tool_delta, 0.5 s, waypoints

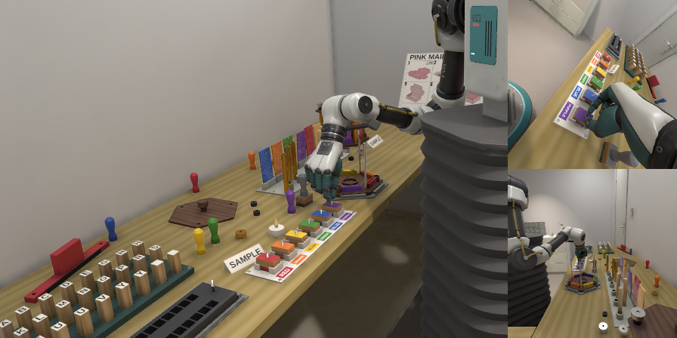R 142 493 1203, 0 100 0, -57 0 -82, 1, tips 15 34 123, 17 56 123, 6 44 70, -9 40 62, -21 39 56. Base. Camera 546, -3 32 95, 99 10 0

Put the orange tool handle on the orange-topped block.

R501500488499500502507t500496501i498507502m500500502r499500504l500500504 B499500499
